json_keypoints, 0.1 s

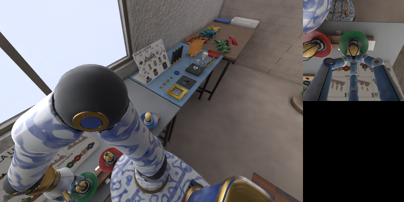R 281 240 999, 5 -1 -100, 49 87 1, 10, tips 0 -13 146, 12 7 145, -11 7 146. Base. Camera -11 90 1602, 40 -51 -76, -78 -62 0
{"arm": {"points": [275.0, 241.4, 1119.1, 273.5, 226.9, 999.0, 288.1, 252.8, 999.4], "thumb": [0.0, -12.6, 145.8], "index": [11.5, 6.7, 145.2], "middle": [-10.6, 6.9, 145.6]}, "base": [0.0, 0.0, 0.000]}

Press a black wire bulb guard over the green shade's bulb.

{"arm": {"points": [274.4, 241.0, 1119.3, 275.6, 231.0, 999.3, 285.4, 248.4, 999.7], "thumb": [0.0, 0.3, 138.9], "index": [-3.7, -2.1, 136.1], "middle": [5.2, -1.5, 135.7]}, "base": [0.1, 0.2, 0.000]}
